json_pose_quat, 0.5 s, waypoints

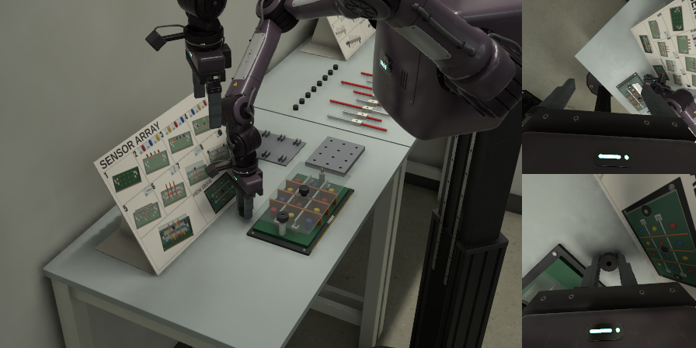R 364 -282 868, 0 0 -100, 20 -98 0, 29. L 512 -12 1336, 0 0 -100, 0 -100 0, 110. Base. Camera 764 1111 1967, -25 -79 -56, -95 30 0
{"right": {"position": [0.364, -0.282, 0.868], "rotation": [0.000, 0.995, 0.101, -0.001], "gripper": 0.029}, "left": {"position": [0.512, -0.012, 1.336], "rotation": [0.001, -1.000, 0.000, 0.001], "gripper": 0.110}, "base": [0.000, 0.000, 0.000]}

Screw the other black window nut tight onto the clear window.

{"right": {"position": [0.353, -0.285, 0.912], "rotation": [0.000, 0.992, 0.129, -0.001], "gripper": 0.020}}
